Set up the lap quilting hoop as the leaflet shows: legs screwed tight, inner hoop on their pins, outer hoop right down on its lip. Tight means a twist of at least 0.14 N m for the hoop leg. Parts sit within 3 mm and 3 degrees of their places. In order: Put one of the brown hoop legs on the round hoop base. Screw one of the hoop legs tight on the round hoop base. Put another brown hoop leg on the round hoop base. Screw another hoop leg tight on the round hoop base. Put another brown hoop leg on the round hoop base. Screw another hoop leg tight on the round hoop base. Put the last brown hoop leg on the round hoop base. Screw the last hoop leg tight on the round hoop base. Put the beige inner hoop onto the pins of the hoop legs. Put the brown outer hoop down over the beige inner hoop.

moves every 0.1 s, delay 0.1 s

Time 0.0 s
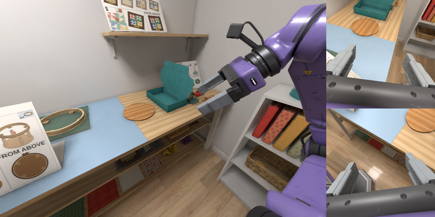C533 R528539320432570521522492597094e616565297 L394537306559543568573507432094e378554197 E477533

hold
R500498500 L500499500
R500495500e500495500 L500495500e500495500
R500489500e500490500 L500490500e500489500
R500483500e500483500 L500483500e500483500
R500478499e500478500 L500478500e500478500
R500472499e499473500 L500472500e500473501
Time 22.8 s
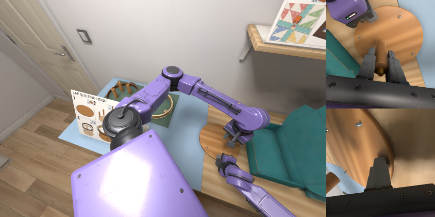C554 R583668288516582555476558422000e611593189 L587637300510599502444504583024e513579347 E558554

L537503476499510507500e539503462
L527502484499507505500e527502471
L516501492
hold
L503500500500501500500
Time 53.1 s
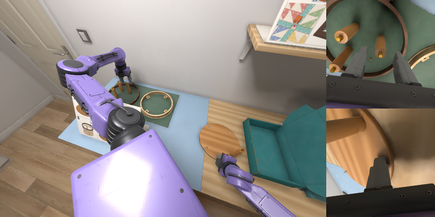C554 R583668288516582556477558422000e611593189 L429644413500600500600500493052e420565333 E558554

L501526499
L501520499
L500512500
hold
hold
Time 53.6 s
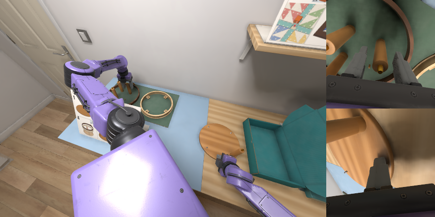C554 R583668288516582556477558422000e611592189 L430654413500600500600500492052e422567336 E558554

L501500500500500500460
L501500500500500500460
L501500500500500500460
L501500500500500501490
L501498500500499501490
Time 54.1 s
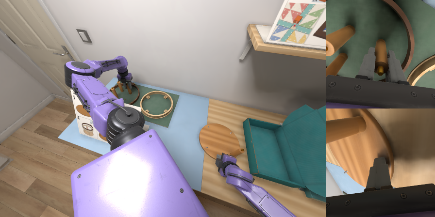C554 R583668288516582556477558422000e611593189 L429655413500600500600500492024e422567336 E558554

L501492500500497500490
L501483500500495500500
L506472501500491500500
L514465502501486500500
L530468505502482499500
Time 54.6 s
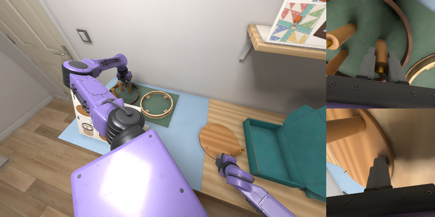C554 R583668288516582556477558422000e611593189 L431649413499600501600501500024e421565334 E558554

L545475507503478499500
L557482508504477498500
L563486508505476498500e511496510
L565488506505476498500e513498512
L567489503504476498500
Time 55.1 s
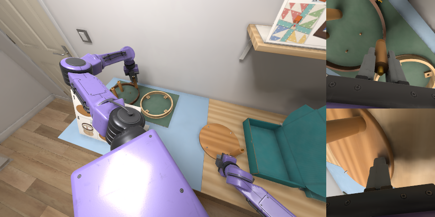C554 R583668288516582556477558422000e611593189 L447640416500600505596499527024e422563336 E558554

L568491499504476497500
L570492496503477497500
L570494492502478496500
L570495489501479496500
L569496486501479496500
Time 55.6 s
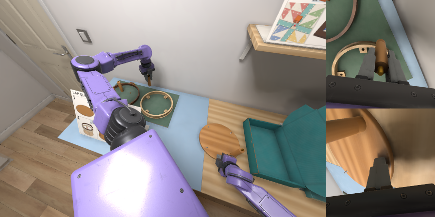C554 R583668288516582556477558422000e611592189 L478635416501599511580493560024e430567344 E558554

L569497484501480495500
L568497482501480495500
L568498481500481495500
L567498479499481495500
L567499477499481495500
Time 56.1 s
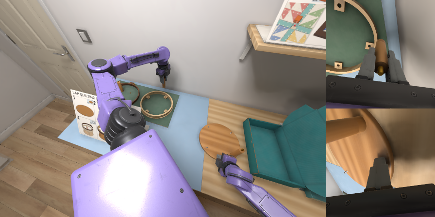C554 R583668288516582556477558422000e611592189 L506634409504599512559488580024e441574351 E558554

L566499475499481495500
L565499473499481495500
L564499471499481496500e541521511
L564500470498481496500
L562501467498481496500
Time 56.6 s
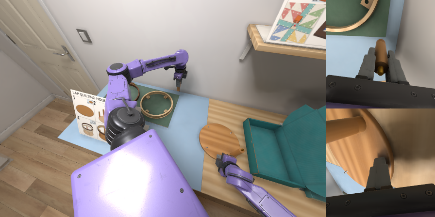C554 R583668288516582556477558422000e611592189 L531634400507599513537486592024e453581355 E558554

L562500466497480496500
L560500463497480496500e546512503
L559500461497481497500e547513500
L557500459497481497500
L556501458496481497500
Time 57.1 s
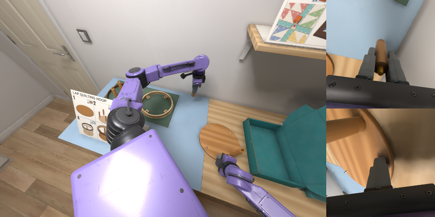C554 R583668288516582556477558422000e611593189 L559634385509599511507489599024e475588357 E558554

L555501456496480497500e548506493
L554501454496480498500e548505490
L552501452496479498500e549503488
L550502451496478499500e549501485
L548502449495477499500e548498483
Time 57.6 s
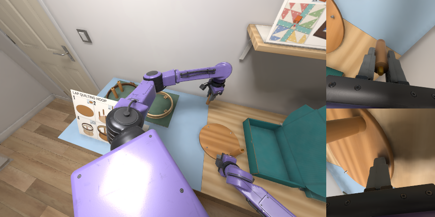C554 R583668288516582556477558422000e611593189 L581635367509599508478494597024e496590354 E558554

L546503448495476500500e547497480
L543503447496476501500e546496477
L540504447496476501500e545496475
L537504447496476502500e543496472
L534504448496476502500e540497470
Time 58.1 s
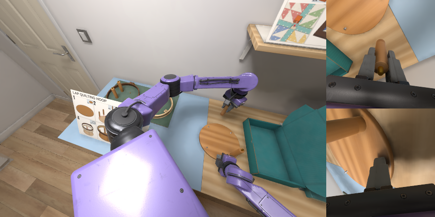C554 R583668288516582556477558422000e611593189 L598636347506600504449499586024e512588347 E558554

L530504452496478503500
L525503457497480502500
L519503467498484502500
L513502476498489501500
L507501487
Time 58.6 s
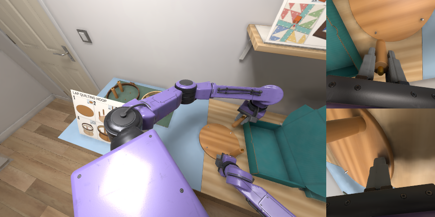C554 R582668289516582556477558422000e611593189 L610638328501600501425501567024e526587335 E558554

L504501494499497500500
hold
hold
L500500500
hold
hold
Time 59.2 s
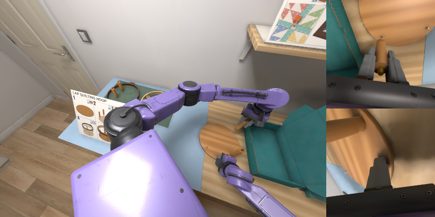C554 R583668288516582556477558422000e611593189 L612638325501600499422501562024e528586333 E558554

L500506501
L500513501e502508498
L500522501501500501500e501512496
L500527501e501514495
L500527501
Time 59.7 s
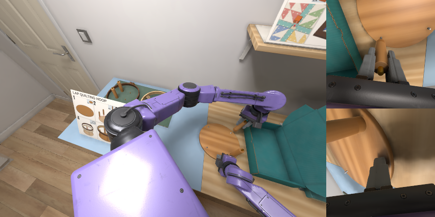C554 R583668288516582556477558422000e611592189 L612642325500600500422500562024e528588333 E558554

L500523501
L500519501
L500517500
L500515500
L500513500500504500500
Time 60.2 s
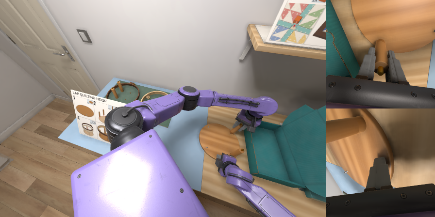C554 R583668288516582556477558422000e611593189 L612651325500600500422500562024e528592331 E558554

L500509501500523501500e501507496
L501505501500545500500e500507497
L500503501500562500500e500507498
L500503501500570500500
L500502501501572500500e500506499
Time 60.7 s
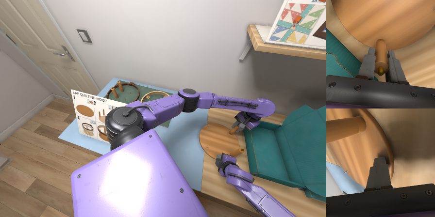C554 R583668289516581556477558422000e611593189 L612653325500600500461500592024e529594330 E558554

L500502501501572500500
L501502501501573500500e500506498
L501502501501573500500
L501502501501573500500e499506498
L501503501500573500500
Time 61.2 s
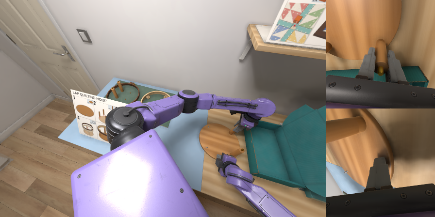C554 R583668289516582556477558422000e611593189 L612653325500600500567500574024e529596330 E558554

L501502501500573500500e500506497
L501502501500573499500
L501502501500573499500e499506499
L501502501500573499500
L501502501500573499500e499505499
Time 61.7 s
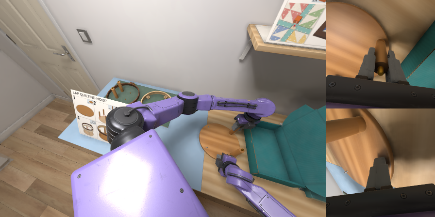C554 R583668289516581556477558422000e611593189 L612653325500600500598500480024e528597329 E558554

L501502501500573499500
L501502501500573499500e499505499
L501502501500573499500
L501502501500573499500e499505499
L501502501500569499500
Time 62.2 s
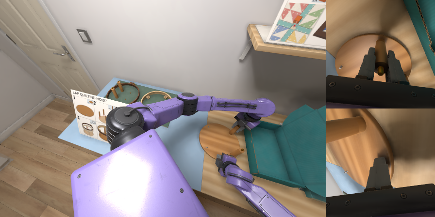C554 R583668289516581556477558422000e611593189 L612653325500600500533500405024e528598328 E558554

L501502501500550499500
L501502501500528500500
hold
hold
hold
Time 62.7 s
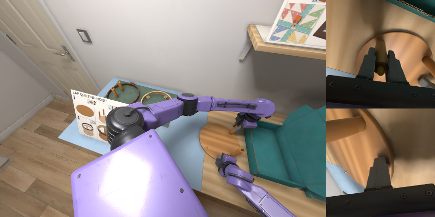C554 R583668289516581556477558422000e611593189 L612654325500600500489500401024e529598328 E558554

hold
L501502501500492500510
L500502501500482500509e498503500
L500502501500464500500
L500501500500448500500e498501501
L501500500500437500500
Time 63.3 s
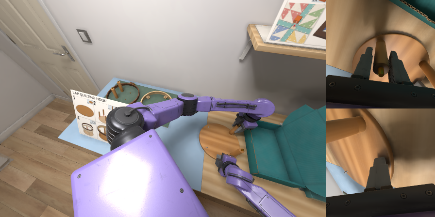C554 R582668288516582556477558422000e611593189 L612654325500600500514500401033e528599328 E558554

L501500500500432500500e498499501
L501500501500431500500
L500500500500430500500e499498502
L500500500500430500500
L500501500500430500500e500498501
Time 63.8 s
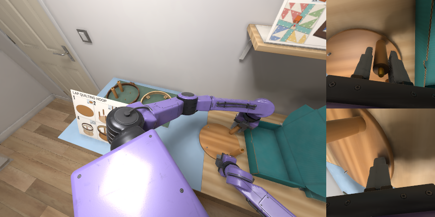C554 R583668288516582556477558422000e611593189 L612654325500600500585500447033e528598329 E558554

L500501501500430500500
L501500501500430500500e500498500
L501500501500430500500
L501500500500430500500e501498500
L500500500500429500500
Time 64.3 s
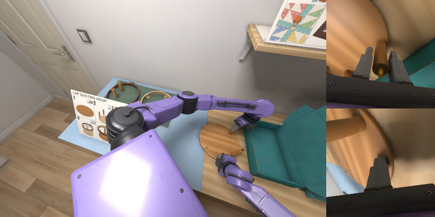C554 R583668288516582556477558422000e611593189 L612654325500600501590499543033e528597330 E558554

L500501500499429500500e500498501
L500501500499430500500
L500500500499430500500e501497501
L500500501500430500500
L500500501500430500500e501497501
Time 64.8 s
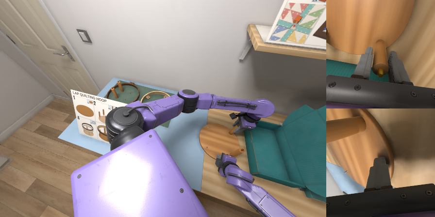C554 R583668288516582556477558422000e611593189 L612654325500600500502500600033e528595330 E558554

L501500501500430500500
L500501500499430500500e501497501
L500501500499430500500
L500500500500430500500e501497501
L501500500500430500500
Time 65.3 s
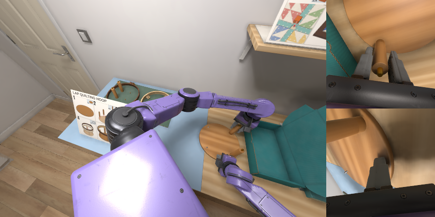C554 R583668288516582556477558422000e611593189 L612654326500600500417500555033e528593331 E558554

L501500500500431500500e501497500
L501501500500440500500
L500500500499454500467
L500500500499482500500
L500500500500510500500e500502500
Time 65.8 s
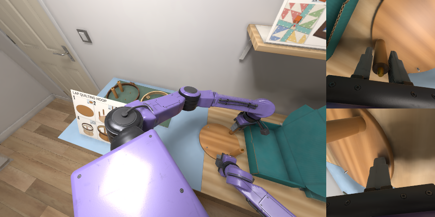C554 R583668288516582556477558422000e611593189 L612654325500600500403500474024e529591331 E558554

L500500500500537500500
L500500500500556500500e500507498
L500500500500567500500
L500500500500571500500e500506498
L500500500500572500500
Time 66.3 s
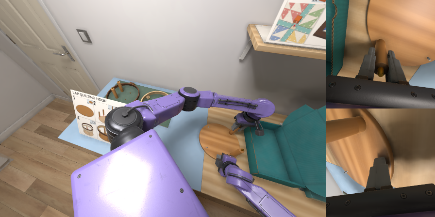C554 R582668288516582556477558422000e611593189 L612654325500600500403500525024e528593331 E558554

L500500501500572500500e500504499
L500500501500572500500e500504499
L500500501500572500500e499507498
L500500501500572500500
L500500501500572500500e499505499
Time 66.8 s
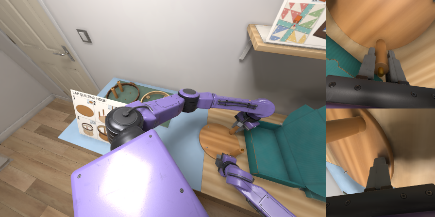C554 R582668288516582556477558422000e611593189 L612654325500600500482500598024e528595330 E558554

L500500501500572500500
L500500501500572500500e499504499
L500500501500572500500
L500500501500572500500e499505498
L500500501500573500500
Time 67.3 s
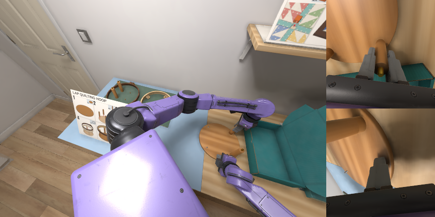C554 R582668289516582556477558422000e611593189 L612654325500600500575500566024e528596330 E558554

L500500501500573500500e498504499
L500500501500572500500
L500500501500572500500e499505498
L500500501500572500500
L500500501500573500500e499505498
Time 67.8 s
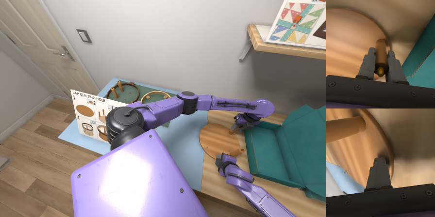C554 R582668289516582556477558422000e611593189 L612654325500600500598500479024e528597329 E558554

L500500501500573500500
L501500501500572500500e500504497
L501500501500572500500
L501500501500568500500e500502498
L501500501500549500500
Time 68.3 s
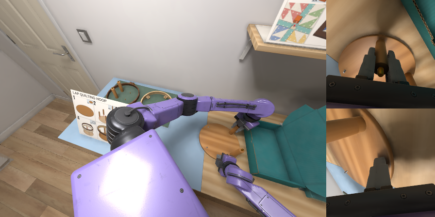C554 R583668288516582556477558422000e611593189 L612654325500600500532500405024e528599328 E558554

L501500501500527500500
hold
hold
hold
hold
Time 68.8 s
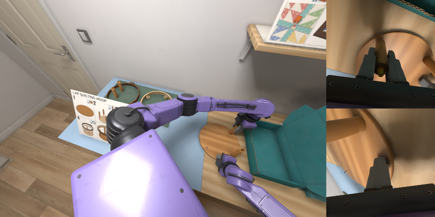C554 R583668288516582556477558422000e611593189 L612654325500600500489500401024e528599328 E558554

L501500501500492500510
L501500501500482500500
L500500500500464500500e499501501
L500500500500448500500
L500500500500437500500e499500501
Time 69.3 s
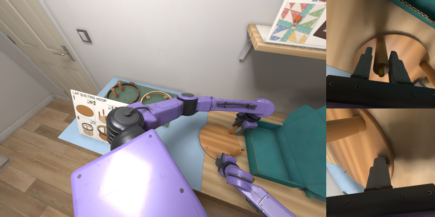C554 R583668288516582556477558422000e611593189 L612654325500600500514500401034e528599328 E558554

L501500500500432500500
L500501500500430500500e500499501
L500501500500429500500
L500501500500430500500e500499501
L501500500500430500500
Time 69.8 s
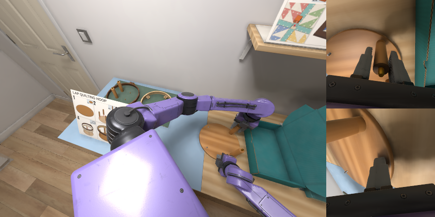C554 R583668288516582556477558422000e611592189 L612654325500600500585500447034e528598329 E558554

L501500500500430500500e500498500
L501500500500430500500
L500500500500430500500e500497501
L500500501500430500500
L500500500499430500500e500498501
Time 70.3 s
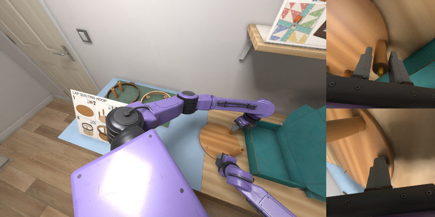C554 R583668288516582556477558422000e611592189 L612654325500600501586499552034e528596330 E558554

L500501501499429500500
L500501501500429500500e500498500
L500500501500430500500
L501500500500430500500e501497500
L501500500500430500500
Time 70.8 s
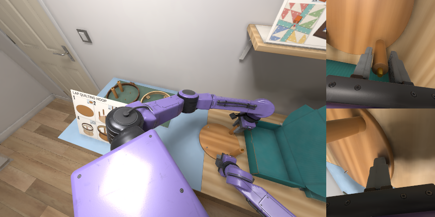C554 R583668288516582556477558422000e611593189 L612654325500600501502499600034e528595330 E558554

L501500500499430500500e501497501
L500500500499430500500
L500501500499430500500e500497501
L500500500500430500500
L500500500500430500500e501496501
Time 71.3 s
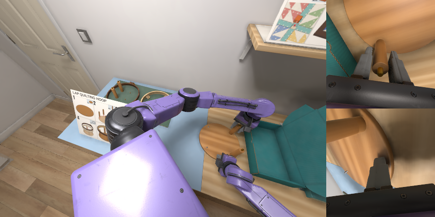C554 R583668288516582556477558422000e611592189 L612654325500600500423500563034e528593331 E558554

L501500500500431500500
L500501500500440500500e501498501
L501501501500454500466
L501500501500482500500
L501500500500510500500
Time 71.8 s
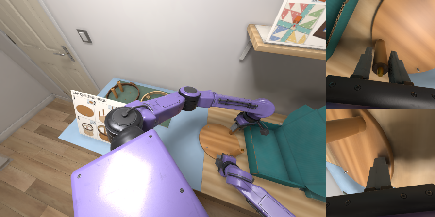C554 R583668288516582556477558422000e611593189 L612654325500600500403500474024e529592331 E558554

L500500500500537500500e499504500
L500500500500556500500
L500500500500567500500e499507499
L500500500500571500500
L500500500500572500500e500506498
